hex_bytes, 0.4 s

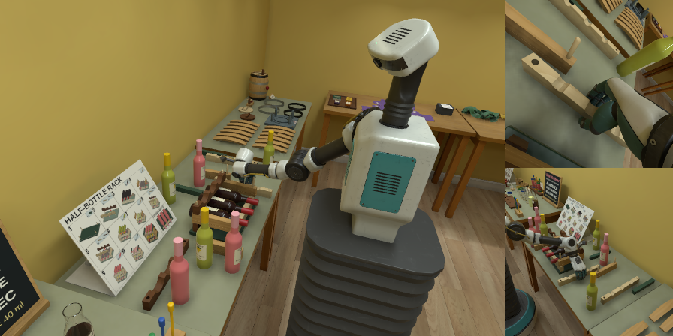R 16 878 1390, -2 99 -11, 20 11 97, 34, tips 15 22 124, 21 72 126, 4 71 125, -12 71 122, -27 73 109. Base. Camera 902, 4 48 87, 100 -7 0

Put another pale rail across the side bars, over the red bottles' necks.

800800800800800800C627FB8538008017BA7FB80079A8018007A17FF8057B8801800800800
